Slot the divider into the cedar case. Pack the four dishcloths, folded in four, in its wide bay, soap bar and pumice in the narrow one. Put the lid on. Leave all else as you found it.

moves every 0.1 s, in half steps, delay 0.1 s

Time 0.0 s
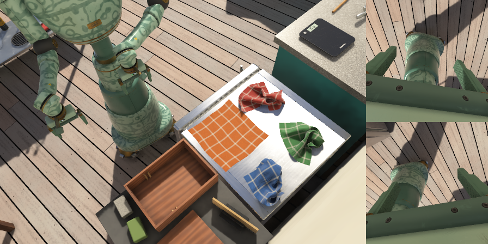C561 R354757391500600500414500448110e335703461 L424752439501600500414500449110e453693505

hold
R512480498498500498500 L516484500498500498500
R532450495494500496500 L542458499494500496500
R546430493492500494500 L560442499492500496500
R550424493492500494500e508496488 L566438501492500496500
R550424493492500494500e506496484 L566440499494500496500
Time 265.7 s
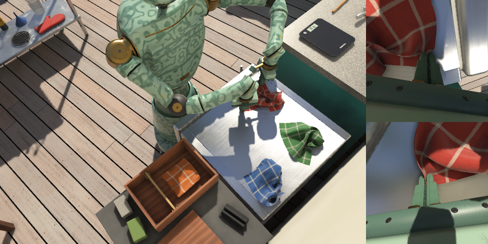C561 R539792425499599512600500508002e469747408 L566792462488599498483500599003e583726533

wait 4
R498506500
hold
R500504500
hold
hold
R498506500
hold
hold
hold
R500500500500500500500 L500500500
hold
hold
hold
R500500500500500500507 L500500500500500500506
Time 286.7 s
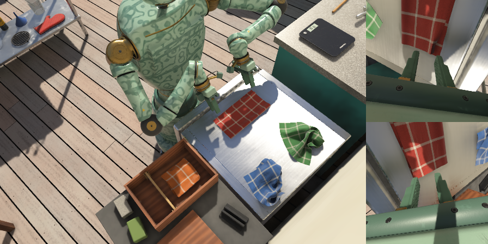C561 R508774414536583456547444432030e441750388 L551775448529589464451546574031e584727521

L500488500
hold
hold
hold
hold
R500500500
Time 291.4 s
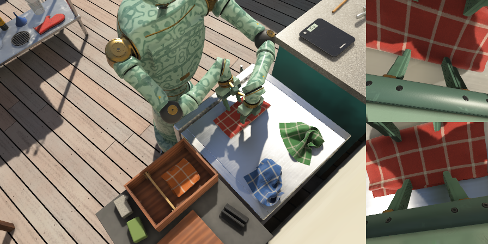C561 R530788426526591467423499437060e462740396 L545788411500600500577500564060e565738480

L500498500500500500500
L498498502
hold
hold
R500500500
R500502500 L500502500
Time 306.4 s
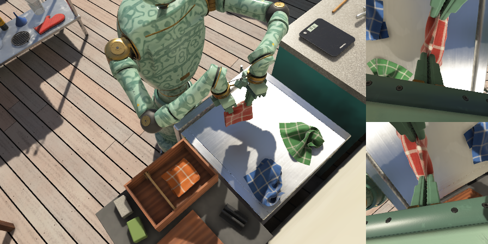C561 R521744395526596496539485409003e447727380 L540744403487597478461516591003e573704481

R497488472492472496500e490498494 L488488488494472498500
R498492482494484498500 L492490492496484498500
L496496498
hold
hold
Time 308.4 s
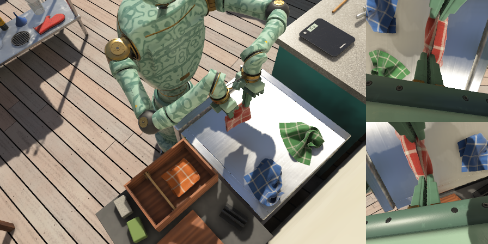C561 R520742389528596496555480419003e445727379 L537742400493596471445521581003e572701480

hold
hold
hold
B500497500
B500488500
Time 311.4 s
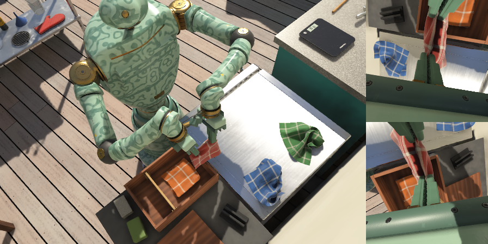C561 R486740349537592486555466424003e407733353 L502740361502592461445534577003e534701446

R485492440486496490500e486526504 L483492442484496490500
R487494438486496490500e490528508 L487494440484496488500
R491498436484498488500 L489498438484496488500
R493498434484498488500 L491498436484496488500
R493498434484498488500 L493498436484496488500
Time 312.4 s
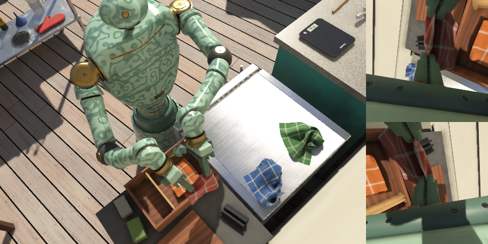C561 R481739316555577467550438439003e401745357 L496739329521577440451562561003e512704429

R500524474492500494500 L502524474492500494500
R500534486 L500534486
R498544496 L498546496
R498550502e488532520 L498550502
R498546504 L498548504
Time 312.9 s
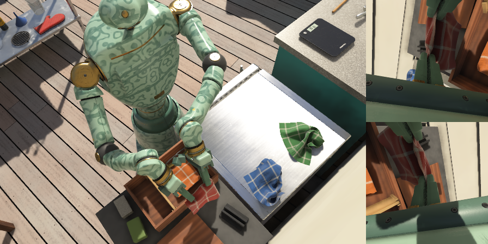C561 R481748311558573463547433442003e398751359 L497748324525573436453567558003e507710427

R498528504 L498528504
hold
R500500502
hold
hold
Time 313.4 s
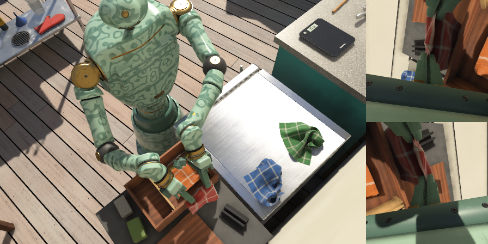C561 R480755311558573463547433442003e397755362 L496755324524573436453567558003e508713427

hold
hold
hold
hold
hold
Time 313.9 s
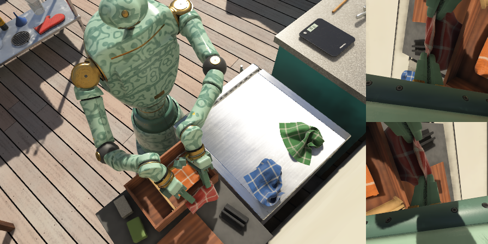C561 R480755311558573463547433442003e397755362 L496755324524573436453567558003e508713427

hold
hold
hold
hold
hold
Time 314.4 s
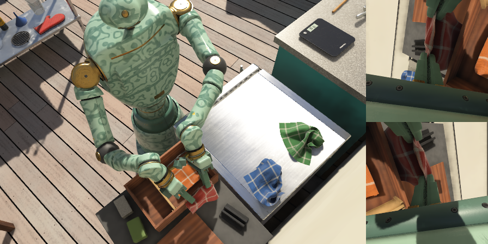C561 R480755311558573463547433442003e397755362 L496755324524573436453567558003e508713427

hold
hold
R492506510500502498500 L494508510498502500500
R484514520 L488516520
R480518524 L482518524
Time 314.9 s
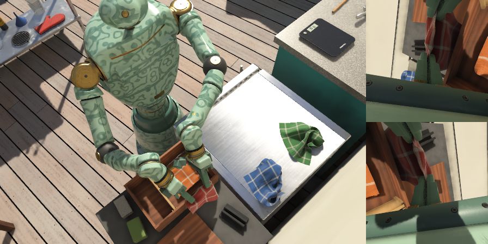C561 R480755312558573463547433442003e396755362 L496755325524573436453567558003e509713428

R480518524 L480518524
R480520524 L480518522
R482518524 L482518524
R482518524500500502500 L482518524502500500500e510500506
R480518524502500504500 L480518524504500502500
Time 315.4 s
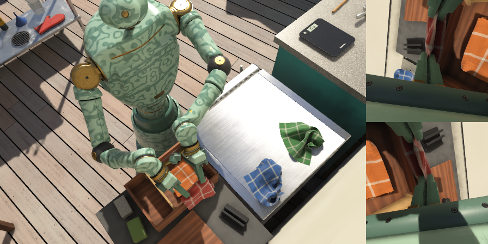C561 R475761318558572463546433442003e389761365 L491761331524572435453567558003e513716430

R480518524506500504500 L480518524506500504500
R480518524506500504500 L481518526506500504500
R480518524504500504500 L481518526504498504500
R480518524504500504500 L480518524506498504500
R479522526508500506500e488510508 L481520526508500506500
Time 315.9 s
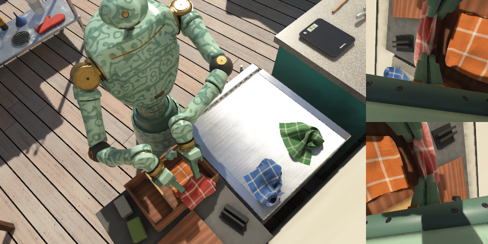C561 R470766324556575465548437440003e384764368 L486766337522576438451563560003e514717431

R479524526512498510500e490506506 L479524528512500510500
R479526526512498512500 L479524528512500510500
R477524526512500512500 L477522526512500510500
R477524526512500510500 L479524526514500510500
R481522526514500510500 L479524526514500510500
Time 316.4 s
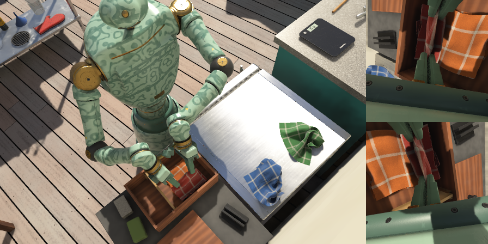C561 R464772331549583473553447434003e380765369 L480772344516583446447553566003e515720431

R481522526514500512500 L481522526512500510500
R479522526512500512500 L481520526512500512500
R479520526512500510500 L479518528512500512500
R479518528514500510500 L477518528514500510500
R479516528514500512500e492496496 L479516528514500510500
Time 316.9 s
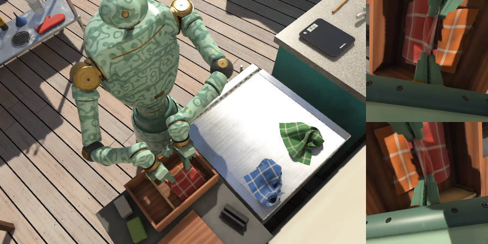C561 R459778338541589483557460428003e376764369 L475778351507590456442539572003e515723432

R478516524512500512500 L480514524512500510500
R486510516 L488508516508500506500
hold
L498500502
hold
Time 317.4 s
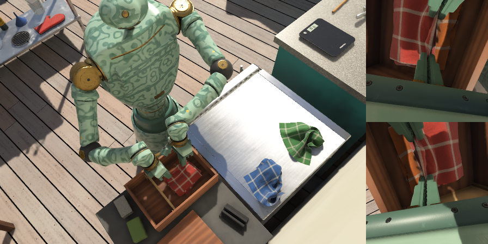C561 R455782343535593491560470426003e374764368 L471781356501593464440529575003e515724432

hold
hold
hold
R492500510504498502500 L492502512500500502500
R486500516506498504500 L484502520502498504500
R488500512 L486502516
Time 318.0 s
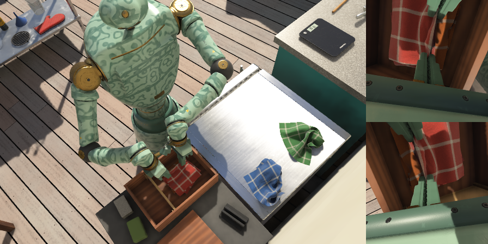C561 R454782344535594492560472426003e374763368 L470782358500593464440529575003e515724432

hold
hold
hold
hold
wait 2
R498500502498500500513 L500498500502500500513
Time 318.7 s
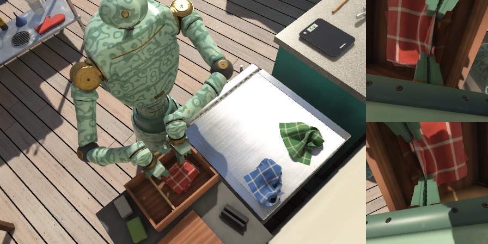C561 R453782345534594493561473425003e372763368 L468782359500594465439528574003e515724432

R496498504 L500496502
R494494508 L496492506
R492490512 L492488510
R488478516504500504500 L488476514502502502500
R486466518506500506500 L486466518506500504500
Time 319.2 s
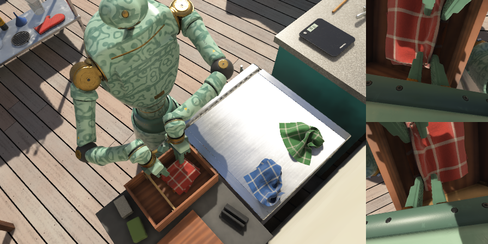C561 R451781347534594493561473425016e371762367 L467780360500594466439527575016e515723432

R490462512506500504500 L490462514506500504500
R494462506504500504504e504472476 L494462506504500504504
R498462504504500504500 L498460502504500504500
R500460502504500504510 L502460502504500502510
R510454496504500502500 L514456498504500502500
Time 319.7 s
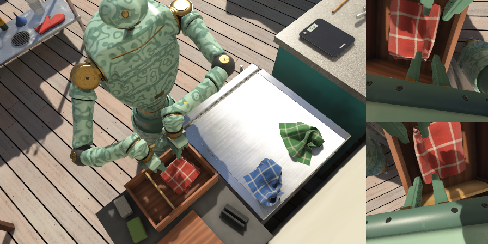C561 R449770349530595497561478424030e371754361 L466770362496595470439521576030e516718432

R522448490504500502510 L528450493504500504510
R528448485504500504500 L536448491504500504500
R530450485504500504503 L538450493504500502503
R528458485502500504500 L542460497504500500500
R528468485500500504504 L548470501504500500503
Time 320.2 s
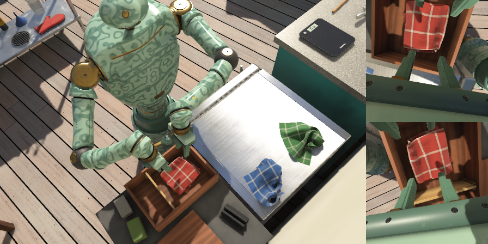C561 R456757346527596500562483423043e378742352 L474757361494596474438517577043e519710433

R530476485500500504500e540480491 L550476501504500500500
R530478487500500504503e542482495 L552476501504500498504
R530476487498500504500 L550476503506500498500
R528476487498502504500 L548476503
R518486492 L528486501502498500500
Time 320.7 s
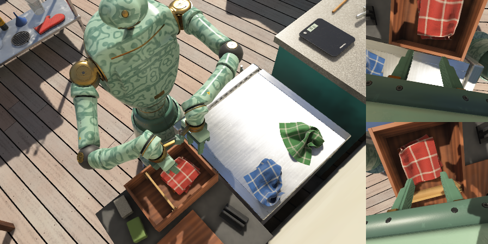C561 R464751342522597500563486423050e388735350 L487751361495597478438514577050e523706436

hold
R498498500
hold
hold
hold
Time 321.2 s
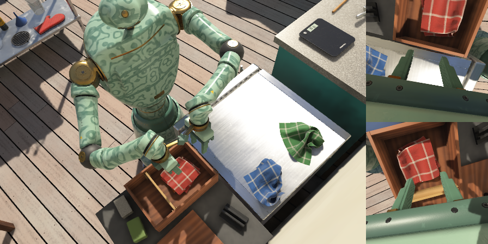C561 R465750341522598500562486423050e391732349 L490750361495598478438514577050e524705437

R518500508502514498500 L518498518502506498500
R536500513506528496500 L537496533504510498500
R546500515506534496500 L547494541504512500500
R544502515506534496500 L547496539504512500500
R542500513506534494500 L543496539504512498500
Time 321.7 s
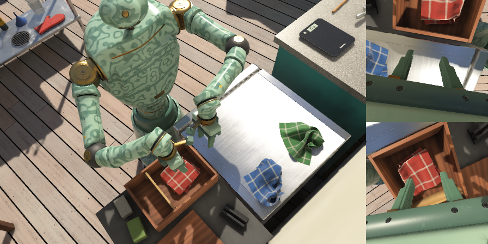C561 R473750344524597499545488412050e396732350 L498749368494598481443513581050e530705442

R542500513504534494500e534506509 L543496539504510498500
R544500515504534494500 L545494539504510498500
R544500515506534494500 L545494539504512498500
R542500515506534494500 L545494539504512498500
R540502515506532494500 L543496539504510498500
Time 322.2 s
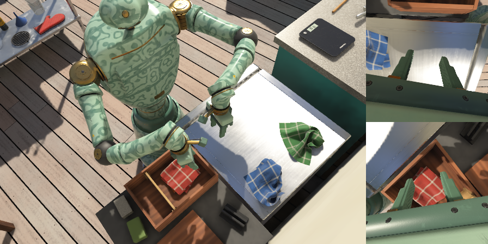C561 R484751347528596495514491401050e405732352 L509748378494599485452511587050e539705451

R542500515506532494500 L545496539504510498500
R542500513504534494500 L543496539504512498500
R542508509502532494500 L541498533504510498500
R540516503498532492500 L537500527502508498500
R540522501498532490500e528520521 L534502525502508498500
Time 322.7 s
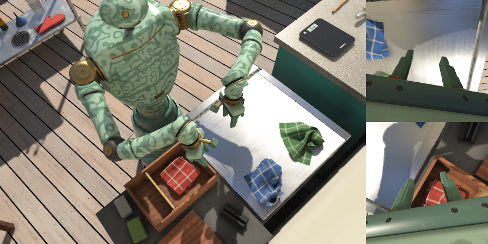C561 R496752350531595490483495402050e413731355 L521747388495599488461509592050e545706461

R538522501498530490500e528520521 L534502525502508496500
R538520501496530492500e528514521 L536502525502508496500
R538520501496532492500 L534502525500510496500
R540518501496532490500 L534502525500510496500
R538520501496532490500 L534502525502508496500
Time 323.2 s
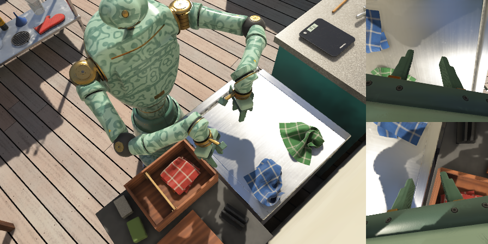C561 R507758350533592477454494411050e421735361 L530748394497599489469509595050e548707468

R538520501496530492500 L534502525502508496500
R538520501496530492500 L536502525502508496500
R538518501496530492500 L536502525500508496500
R538520501496532490500 L534502525500508498500
R538520501496532490500 L534502525502508496500
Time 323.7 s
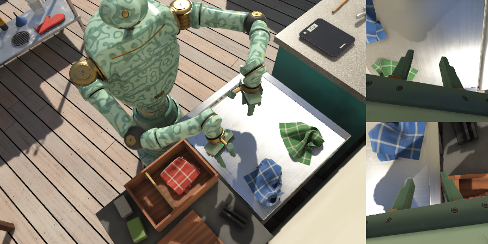C561 R517764350531588465430496428050e430736367 L540749401499600490477509597050e551708475

R536520501498530492500 L534500525502508496500
R536518501498530492500 L534500525502508496500
R534518501496530492500 L532502525500508496500
R522510502498518494500 L520502516
hold
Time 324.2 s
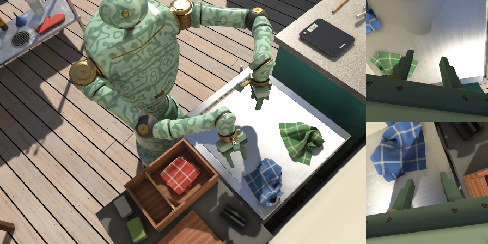C561 R527770350525585454413499451050e441733377 L549750408502600491485509598050e553709482

R498498500 L498498500502500500500
R498500500500500500500
L498498500
R500498502
R496496502 L500500498498498500500
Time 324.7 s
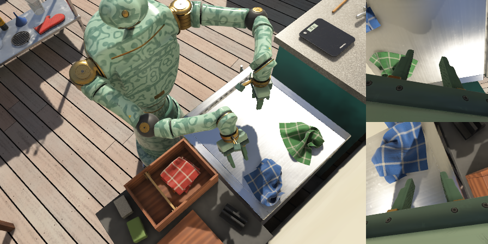C561 R527770350526585454413500451050e442733379 L550750408502600492485508598050e553709483

R490494502500494502500 L502504490498486502500
R486490502502490502500 L504508482498474506500
R482490502502488502500 L504508478498468506500
R480490502502488504500 L504508476496466506500
R480488504502488504500 L504508476496466506500
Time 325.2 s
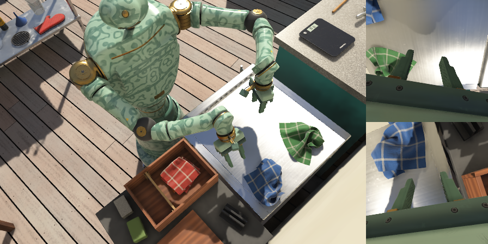C561 R524768351528586457417499445050e439734376 L551751404500600490466509594050e552710480

R480488506502486504500 L506510476496466506500
R480488504502486504500 L506510476496468504500
R482488502502488504500 L504508476496468504500
R482490502502488504500 L504508476496466506500
R482490504502488504500 L506508476496466506500
